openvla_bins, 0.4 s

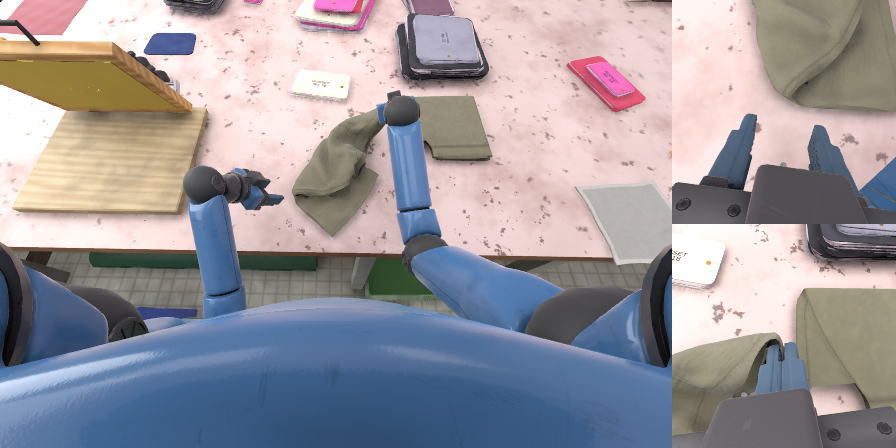R 167 -342 814, 9 -43 90, 97 -18 -18, 3. L -175 -88 748, 37 -5 93, 64 74 -21, 52. Base. Head 0 66. Camera 764, 0 -41 -91

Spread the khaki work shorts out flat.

130 129 128 125 126 84 4 144 119 119 122 122 113 140 128 128 128 128 128
